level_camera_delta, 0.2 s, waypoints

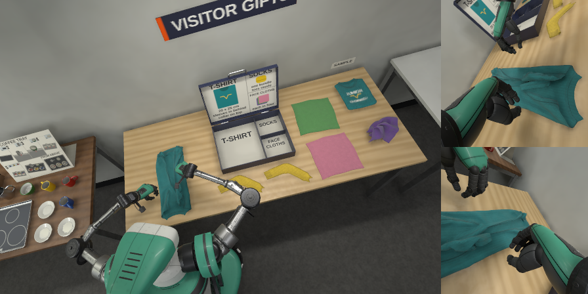R -431 1348 544, -1 100 0, -79 -1 61, 14, tips 15 32 124, 21 62 125, 4 62 125, -13 63 121, -27 64 109. L -609 1358 433, 1 100 1, -56 1 -83, 9, tips 15 -37 123, 21 -60 125, 4 -61 125, -12 -63 121, -27 -64 109. Base. Camera 2270, -14 87 47, 99 16 0

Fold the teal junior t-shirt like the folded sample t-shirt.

R492529468499481500501t501499500i500500500m500500500r500501500 L506529502500513500506t500505501i500498501m500499500r500500500l500500500 B501500500
